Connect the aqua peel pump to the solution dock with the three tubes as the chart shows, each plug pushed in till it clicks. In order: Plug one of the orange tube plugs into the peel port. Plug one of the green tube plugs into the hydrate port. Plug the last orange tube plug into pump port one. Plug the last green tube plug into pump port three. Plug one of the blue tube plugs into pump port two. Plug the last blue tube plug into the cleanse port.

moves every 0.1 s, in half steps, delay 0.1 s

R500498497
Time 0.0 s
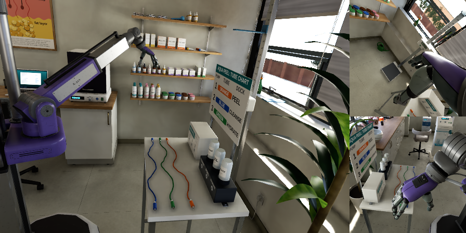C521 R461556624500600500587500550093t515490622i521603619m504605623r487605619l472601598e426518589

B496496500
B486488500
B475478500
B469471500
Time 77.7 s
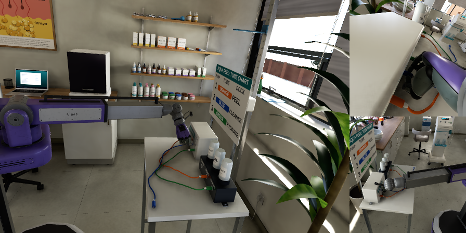C521 R539651524535594506517500401000t515536604i519561603m507532570r493529564l483531556e491604536

Rt501490501i498510502m500502510r499500507l500500505
Rt502494501i498507501m499502511r499500505l500501510
Rt502498499i500502500m499503510r499502509l500500507
R497494497i500498500m500501503l500500506
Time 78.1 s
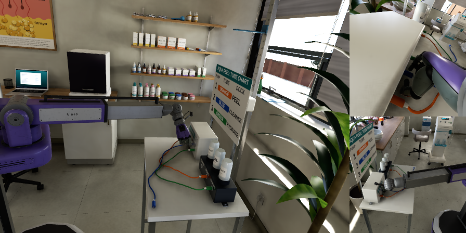C521 R539652524534594506517501401010t516527605i517570605m507534579r492529569l483531562e491604536

R496486496i500498500m500501503l500500504
R491474494500498500500m500501503r500501503
R483462489500498503500l500501502
R468464475499492507500m500501503l500501502
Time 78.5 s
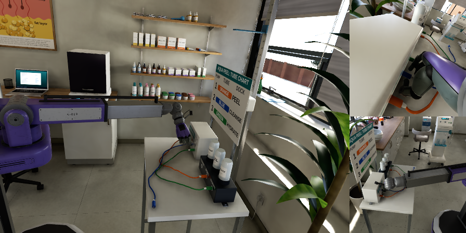C521 R538650523534594507517501401010t517527604i517569605m507535583r492531576l482531567e490602535

R450478454496480516500l500501503
R441492437493472521500l500501502
R441498432492470523500
R446498426492470523500
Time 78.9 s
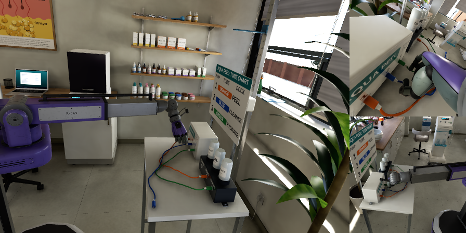C521 R529645515524597508529500404010t517527604i517569605m507536587r492531578l482532570e483596526

R455498420490470524500
R465498416489470523500
R473498413488470521500
R477498411486470520500
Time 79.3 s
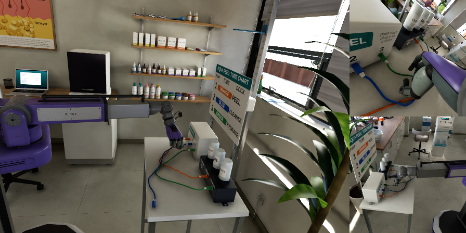C521 R519645499506600504550501413010t517527604i517569605m507536587r492532578l482532570e475595510

R479498407483470520500
R479498407485470519500
R477498408483470517500
R477498411482470516500
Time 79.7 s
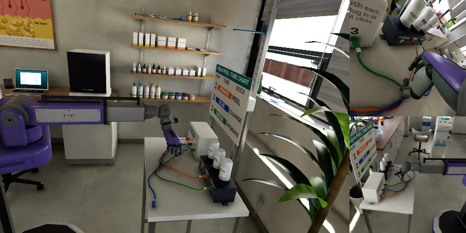C521 R514645480492599494567501426010t517527604i517569605m507536587r492532578l482532570e472594494

R477498411479470516500
R477498411480470514500
R476498410479470513500
R476500410478470512500
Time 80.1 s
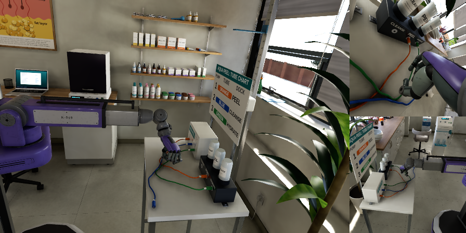C521 R509645461484596478582501443010t517527604i517569605m507536587r492532578l482532570e468595480

R476500413478470512500
R475500411476470510500
R476500410478470509500
R475502411476472507500
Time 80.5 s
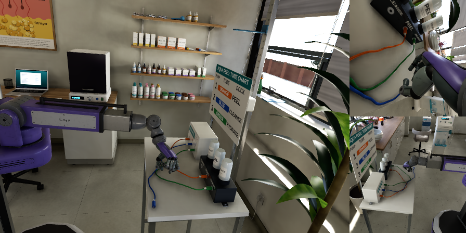C521 R505645444482591462591501459010t517527604i517569605m507536587r492532578l482532570e461597467

R473504413475472506500
R472510417476470505500
R472518423477472503500
R473520433479476502500
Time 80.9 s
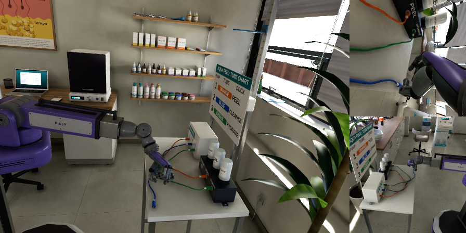C521 R499646422489580442598501482010t517527604i517569605m507536587r492532578l482532570e452601455

R479520447483480500500
R485516461489486500500
R490510476493492499500
R494504486496496499500
